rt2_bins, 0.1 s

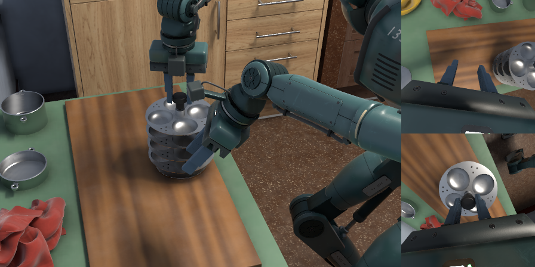R 539 12 969, 0 0 -100, -98 18 0, 30. L 529 212 970, 56 -12 -82, -21 -98 -1, 44. Base. Camera 581 986 1611, -7 -79 -60, -100 9 0

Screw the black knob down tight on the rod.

0 128 128 128 129 128 139 150 128 128 128 128 128 128 153 128 128 128
